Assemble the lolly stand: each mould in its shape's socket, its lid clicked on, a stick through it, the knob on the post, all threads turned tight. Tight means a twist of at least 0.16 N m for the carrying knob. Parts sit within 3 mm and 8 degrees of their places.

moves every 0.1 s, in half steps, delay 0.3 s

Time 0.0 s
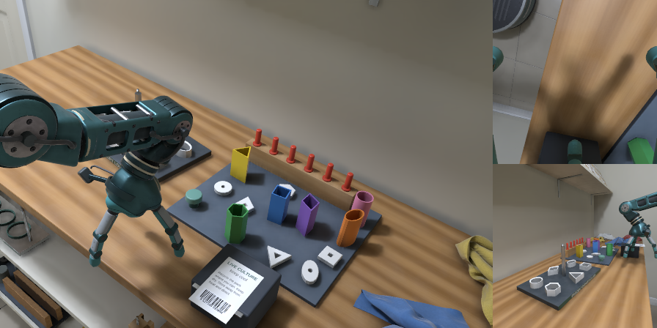C538 R467657397500600500573500568148t500416653i573542653m427542653e439574364

hold
R505496515499486487500t500506500i495497500m505497500
R514488537498466470500t500512500i490494500m510494500
R519478557495450459500t500511500i490494500m510494500
R518466566496446456500t500509500i491495500m509495500
R520450572497444458500t500506500i491495500m509495500
R524438570497442462500t500505500i491495500m509495500
R543428553495440478500t500505500i491495500m509495500
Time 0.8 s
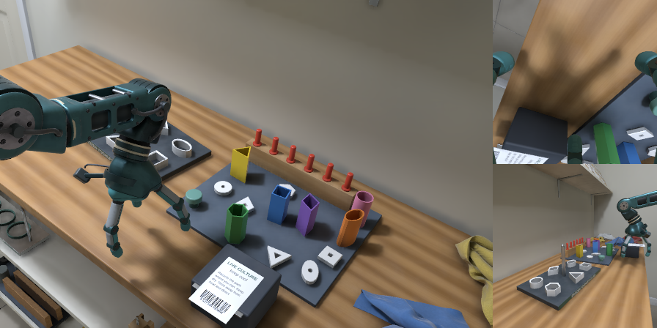C538 R470653406522598500552488585128t500427653i563536653m437536653e433575368

R567426523491440500500t500507500i492495500m508495500
R588432481493446523500t500508500i497498500m503498500
R596448445494450542500t500508500i497498500m503498500
R596462421499452548500t500501500i494497500m506497500
R590468411507448545500t500511500i479488497m521488497
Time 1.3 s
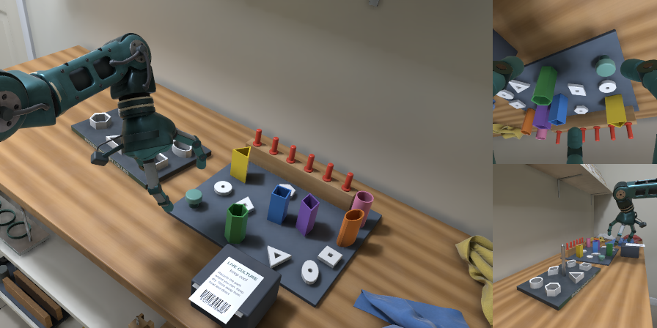C538 R483635418534593513498487599103t500437653i550529653m450529653e427573372

R579478411509442535500t500501500i500500499m500500499
R571486419509436520500t500507499i496498499m504498499
R563496435505432507500t500497500i511506501m489506501
R557506451499432494500t500498500
R553512466495432483500t500497500
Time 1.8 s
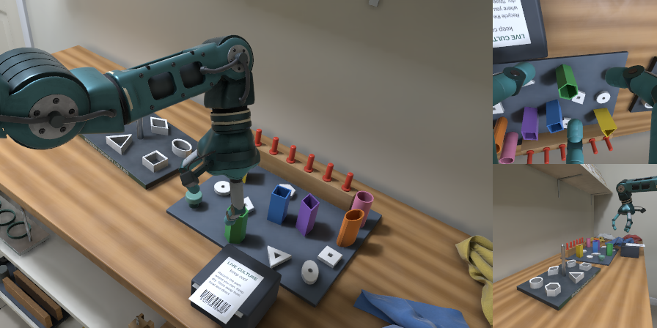C538 R505627397489597522458476587081t500446653i540523652m460523652e450564360

R549516477490434478500
R546512486486436473500
R544510492483438470500
R531506497487456475500
R513502501494480487500
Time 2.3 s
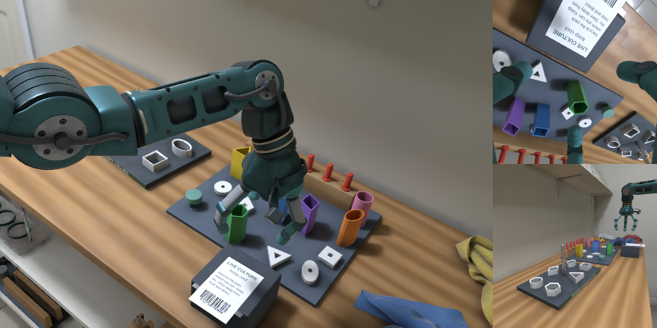C538 R519629386488599509413485547094t500444653i548528653m452528653e456564353

hold
hold
hold
hold
R500500500 B501500501
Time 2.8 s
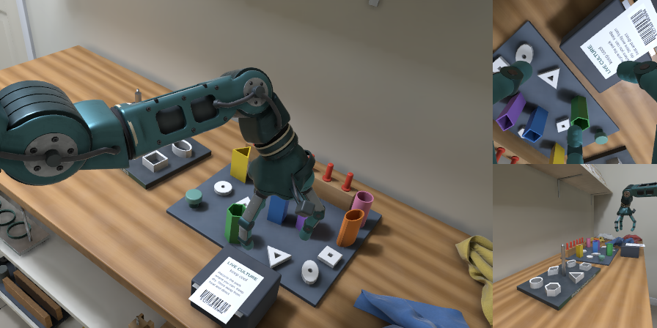C538 R525630384500600500403500523094t500444653i548528653m452528653e453569352

B508500504
B521500510
B535501518
B547501524
B556501527
R503506507 B562502530
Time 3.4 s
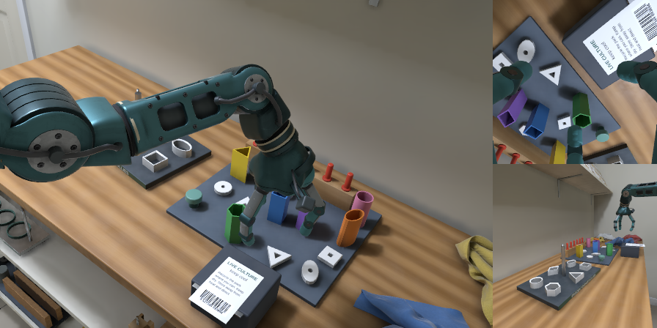C538 R526629388501600501403500522095t500444653i548528653m452528653e455569355

B563502533
B561502530
B556501526
B548501523
B536501519
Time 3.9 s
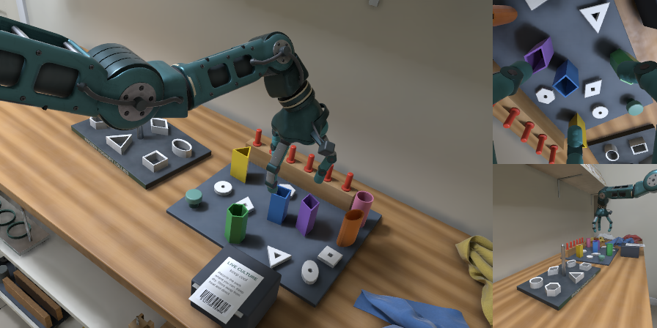C538 R537630425500600500401500512095t500444653i548528653m452528653e469569384

B523500512
R497494493
hold
hold
hold
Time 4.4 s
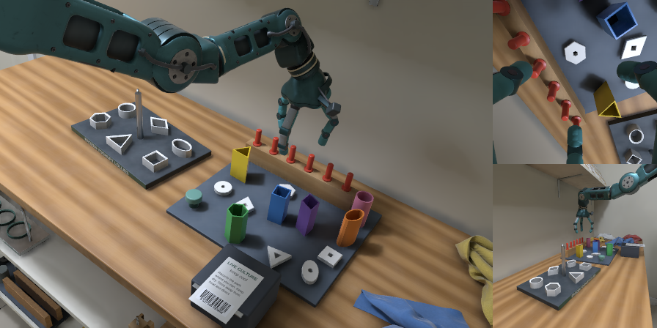C538 R543631454500600500400500504095t500444653i548528653m452528653e478569407

hold
hold
hold
hold
hold
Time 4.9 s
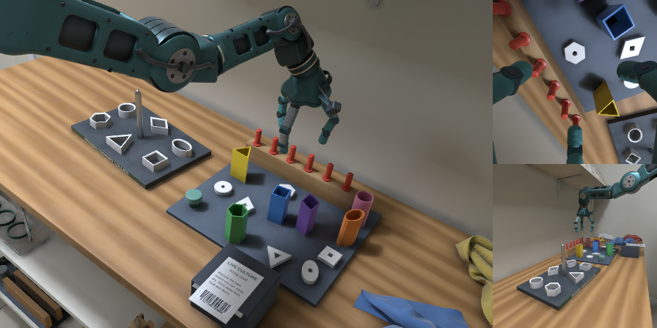C538 R543630453500600500400500504095t500444653i548528653m452528653e478569407

R493512475500490500500t500503500i497498500m503498500
R487530451500478500500t500509500i492496500m508496500
R480546430500462500500t500512500i490494500m510494500
R478548420500452500500t500512500i490494500m510494500
R480546424500458500500t500512500i490494500m510494500
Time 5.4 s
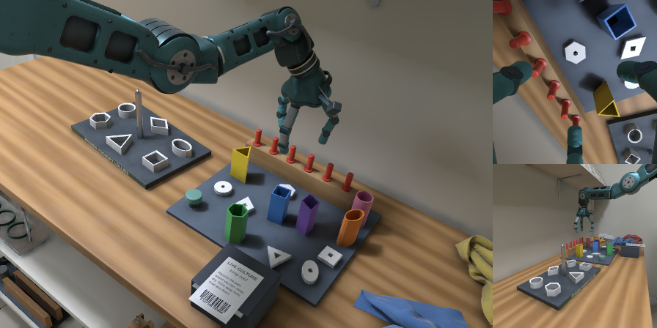C538 R542631451500600500400500502094t500444653i548528653m452528653e478572405

R484536439500470500500t500504500i497498500m503498500
R491522465500484500500t500509498i488493497m512493497
Rt500502500i498499500m502499500
Rt500502500i498499500m502499500
Rt500512497i486492496m514492496
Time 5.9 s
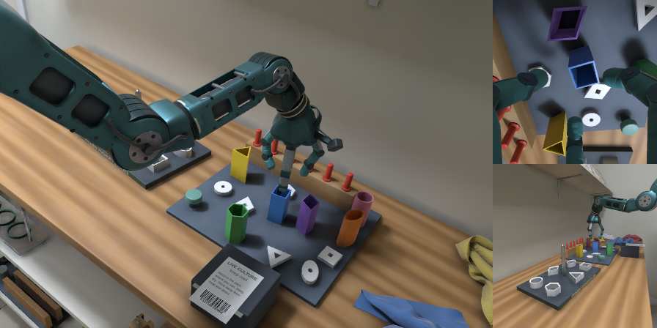C538 R537642433500600500405500468063t500461653i535520653m465520653e468593388

R500502500t500502500i499499500m501499500
R500516500t500508498i489494497m511494497
R502532504499502503500t500495502i506504502m494504502
R500540504
R502540504
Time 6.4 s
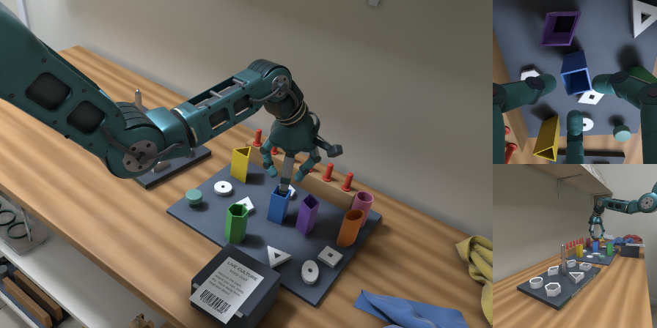C538 R537643432500600500406500466038t500471651i523513650m477513650e468594386

R500534500
R499522498t500499500
R497510499
hold
R500500500
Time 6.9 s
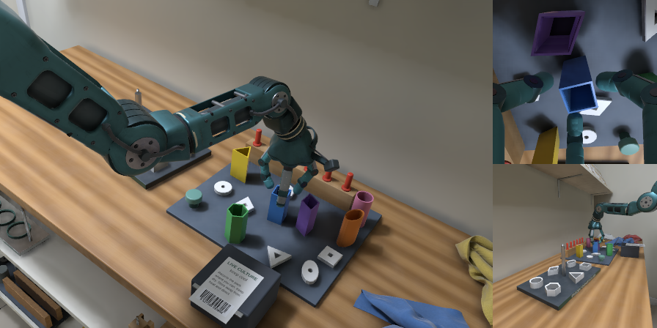C538 R537653433499600500406499467050t500466652i529517652m471517652e468593387

hold
Rt500503500i498499500m502499500
Rt500508500i493496500m507496500
Rt500512500i490494500m510494500
Rt500501500i499499500m501499500
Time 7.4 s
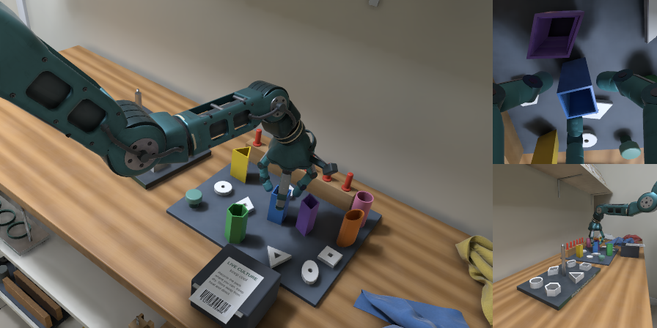C538 R537654432499600500406499467051t500466652i529517652m471517652e468593387

Rt500504498i495497498m505497498
Rt500507496i490494495m508495496
R500498500t500510496i488493495m511494495
R496482502
R492466506500502500500
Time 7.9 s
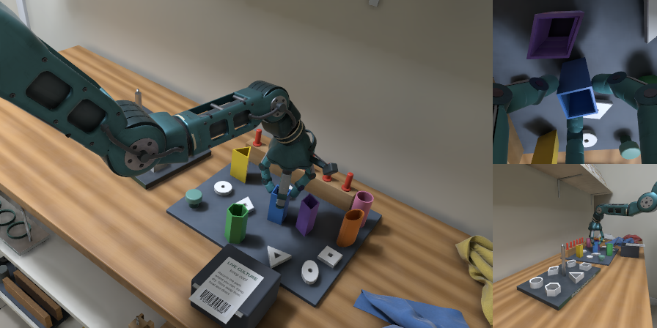C538 R537654432499600500406499467037t500473652i524514652m477513652e468593387

R468460516500506500500
R442464527500510500500m508495497
R415472541500512500500
R396480552498514501500
R387486556498516501500
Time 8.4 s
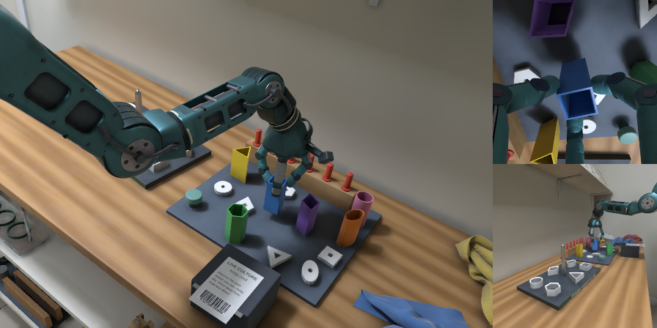C538 R532647435499600500405500470035t500474651i523513651m479512651e466594387

R387490556500518500500
R389492555500518500500
R389492555499518503500
R388492558499516503500
R388494558498514501500
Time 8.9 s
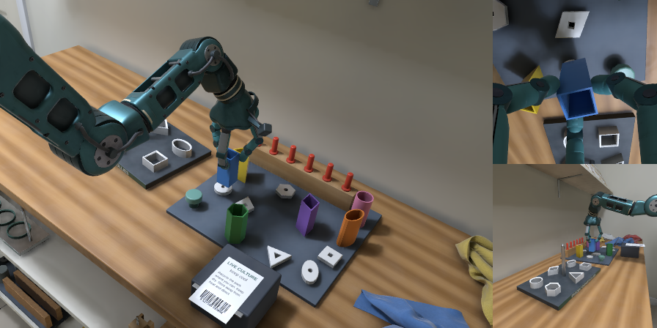C538 R505643449500600500401500484035t500474651i523513651m478512651e452599391

R392500554500510500500
R401508548501506502500
R417512541
R437514530
R466510517
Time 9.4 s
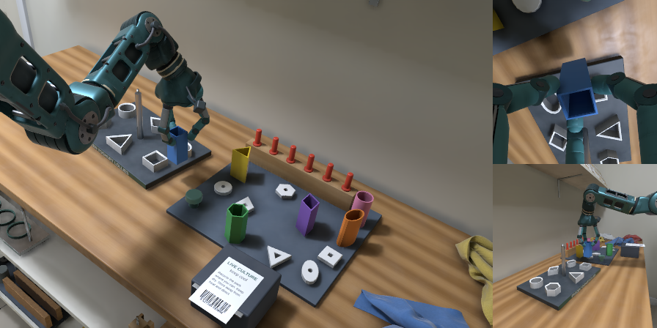C538 R476642464500600500400500496035t500474651i523513651m478512651e441597400

R490504507
hold
hold
hold
hold
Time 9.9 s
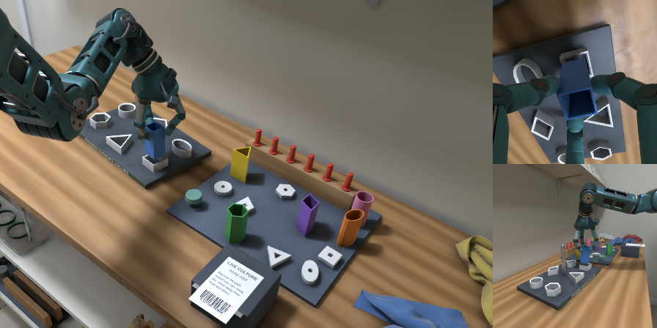C538 R465644470500600500400500497035t500474651i523513651m478512651e435595405

R498504501498500501500
R497508499497500499500
R498510501
R500512500
R500512500
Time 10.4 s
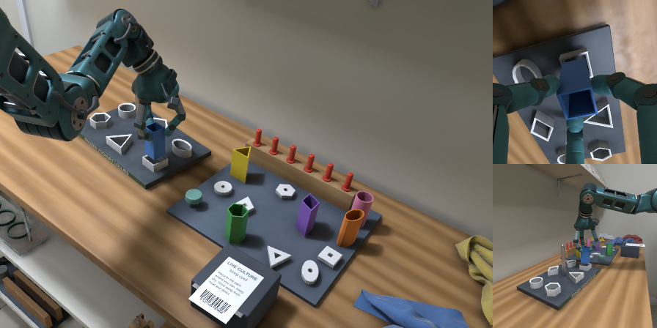C538 R465645470499600499400499497035t500474651i523513651m478512651e435595405

R499514498
R499518498
R500522500
R500520500
R500516500
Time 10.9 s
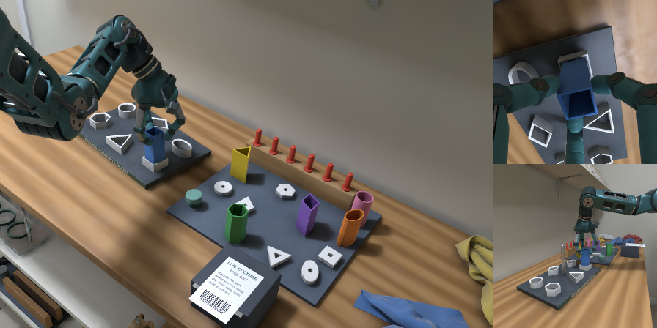C538 R464648469500600499400500497035t500474651i523513651m478512651e435595405

Ri490493496
Ri490493496m508495497
Ri490493496m508495497
Ri490493496m508495497
Rt500506498i493494497m506496498
Rt500502499i497498499m502499499
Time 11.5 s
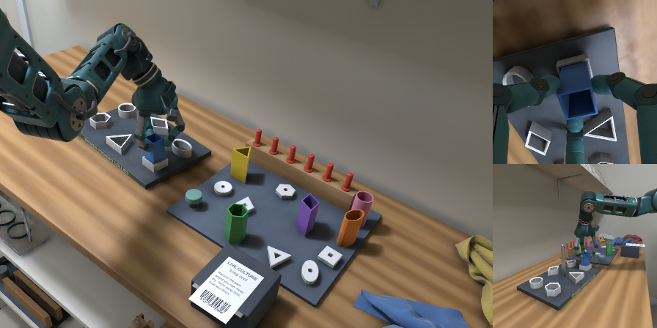C538 R464652469500600499400500497036t500473652i523513652m478513651e435595404

Rt500499500i501500500m499500500
Rt500499500i501501500m499501500
Rt500498500i502501500m498501500
Rt500498500i502501500m498501500
Rt500496500i503502500m497502500
Rt500497500
Ri503501500m497502500
Rt500498501m497502501
R501496502i502501501m497502501
R501476502
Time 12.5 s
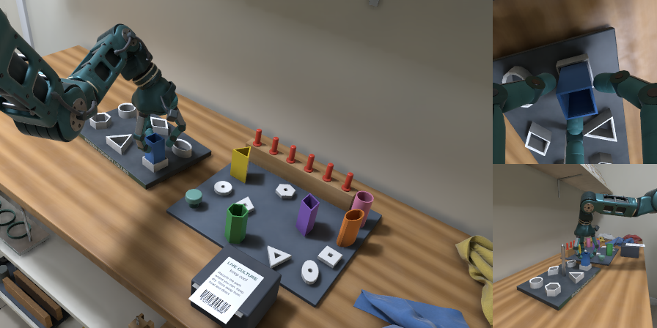C538 R464652469500600499400500497044t500468652i527515652m475515651e435595404

R504454500
R519450498500496500500
R540462496498494501500
R578478494498490501500
R611490495500488500500
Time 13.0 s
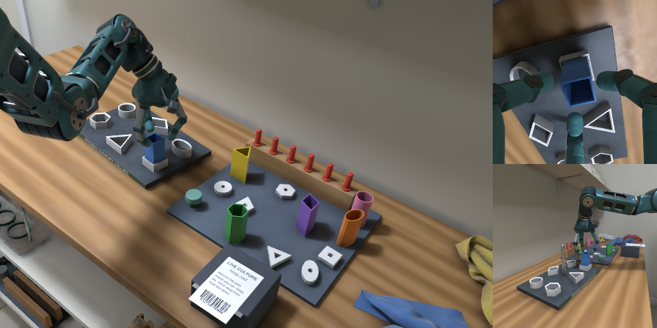C538 R465646470500600499400500496050t500466653i529517653m471517652e435595405

R628500494502486499500
R630504493502486499500
R626506493502486499500
R615506493502488499500
R595506493
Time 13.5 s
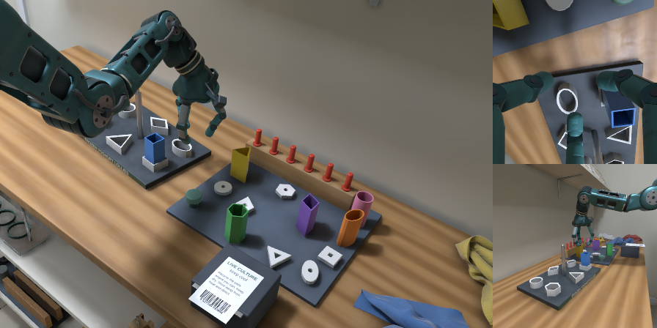C538 R490642468500600499401499486051t500466653i529517653m471517652e446592405

R575506496
R541504499
R513500501
hold
hold
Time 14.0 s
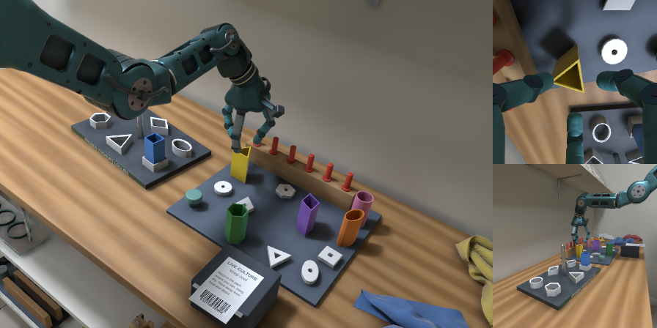C538 R516644466499600499402499480051t500466653i529517653m471517652e461583408

hold
hold
R500516500t500504500i496498500m504498500
R498530501502498499500t500504499i495497499m504498499
R497538499t500502500i498499500m501499500
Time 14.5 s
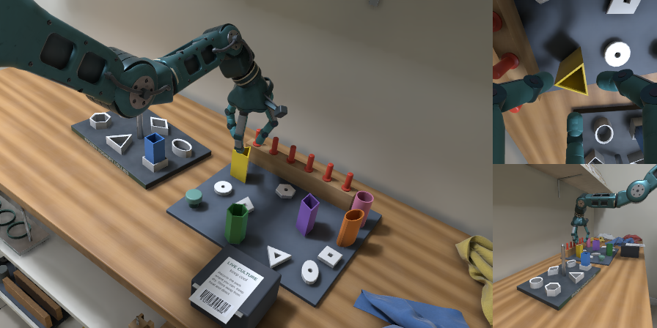C538 R516644466500600500402500480051t500466653i529517653m471517652e462583408

R499540498t500502499i497499499m502499499
R500532500t500505499i494496498m506497499
R500522500t500501500i499499500m500500501
R500512500t500504499i495497499m504498499
Rt500498501i503502501m498501501
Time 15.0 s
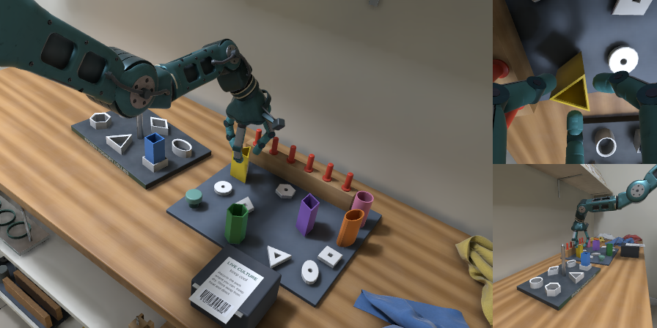C538 R516652466500600500402500479043t500470652i525515652m474515652e462582408

hold
hold
Rt500505500i495497500m504498500
Rt500511500i490494500m509495500
Rt500511500m510494500
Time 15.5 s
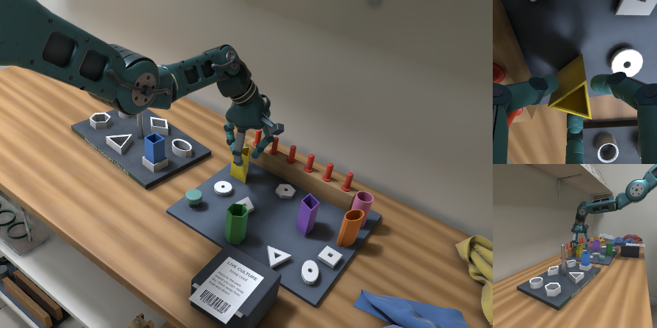C538 R516654466500600500402500479040t500471652i524514652m476514652e463582409

Rt500503499i497498499m504498499
Rt500505497i493496496m508496496
Rt500509495i489493493m512493493
R496486502
R489460505500502500500m511494495
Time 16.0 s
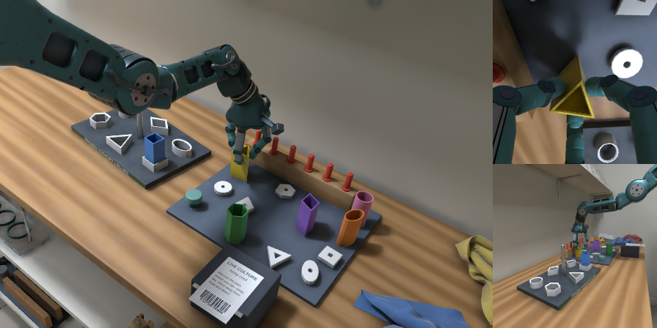C538 R516654466500600500402500479025t500479653i518510652m482511653e463582409

R465440511i491494496
R432432519500502500500
R405436526
R391440530498504501500
R384444533498504501500
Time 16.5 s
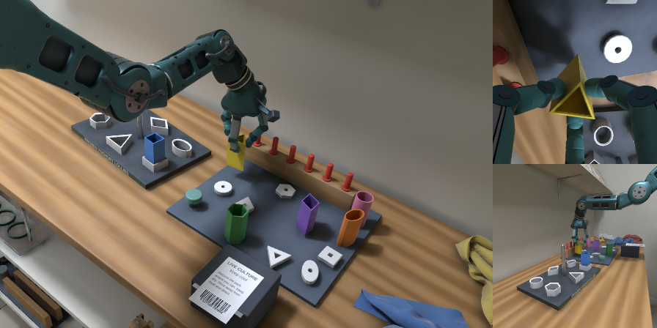C538 R511645467500600501402501480023t500480652i517510651m483510652e460584407

R384448533498504501500
R381456532498504501500
R376468530499506503500
R372486527
R373506525500504500500
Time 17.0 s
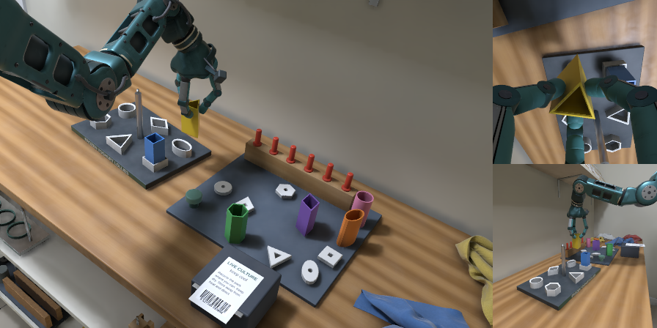C538 R482630476501600500402501483023t500480652i517510651m483510652e446588411

R384534520500504500500
R401562517
R424574516499502503500
R445568513
R465548509
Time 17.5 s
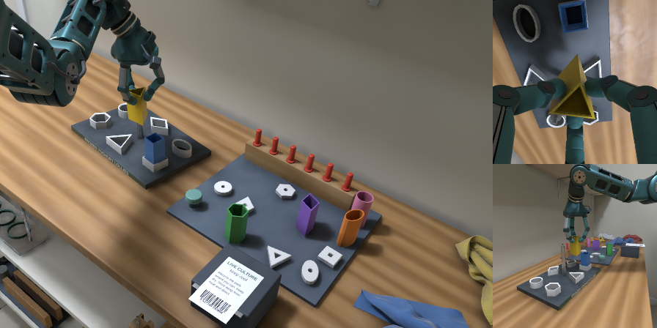C538 R450632483501600500401501487023t500480652i517510651m483510652e430586415

hold
R496502500
hold
hold
R502502499500510500500
